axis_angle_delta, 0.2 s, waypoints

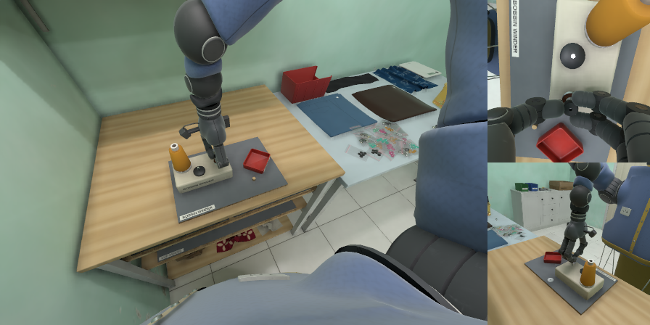R 523 -25 95, 1 0 -100, 98 19 1, 7, tips 0 -17 158, 15 13 160, -15 12 160. Camera 130 -22 546, 61 -14 -78, -23 -97 0

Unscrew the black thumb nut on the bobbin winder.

position: 0.0 0.1 0.0; rotation: 0.26 0.08 0.96 0.3; gripper: 0.9; thumb: 0.0 -0.2 0.0; index: 0.0 0.2 0.0; middle: 0.0 0.2 0.0
